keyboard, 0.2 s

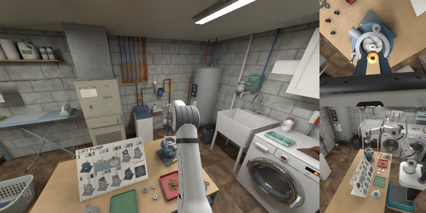R 82 540 706, -1 100 0, -98 -1 22, 25. Base. Camera 780, 0 39 92, 100 0 0

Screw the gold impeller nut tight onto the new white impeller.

> d3 w6 q1 x25
